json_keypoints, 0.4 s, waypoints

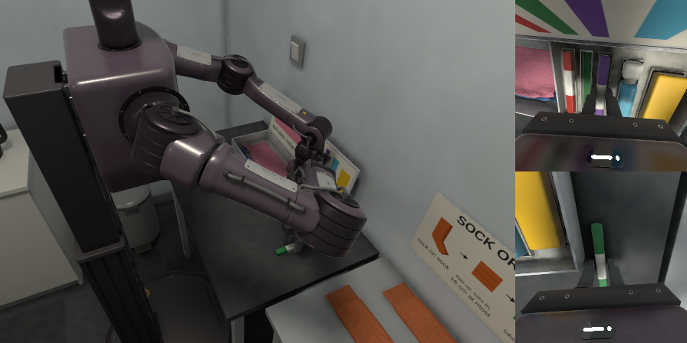R 400 -187 20, 0 0 -100, -1 -100 0, 24. L 500 -17 45, 0 19 -98, -1 -98 -19, 16. Base. Camera 7 -695 847, 34 68 -65, 90 -43 3
{"right": {"points": [400.3, -187.4, 140.2, 400.5, -164.8, 20.3, 399.8, -209.0, 20.1]}, "left": {"points": [499.3, -39.5, 162.4, 499.4, -35.0, 41.2, 499.7, 0.5, 47.9]}, "base": [0.0, 0.0, 0.000]}

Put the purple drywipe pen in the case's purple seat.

{"right": {"points": [400.4, -187.4, 140.3, 400.6, -164.7, 20.4, 400.0, -208.9, 20.2]}, "left": {"points": [499.1, -22.4, 159.1, 499.0, -30.4, 38.4, 499.3, -0.1, 40.3]}}
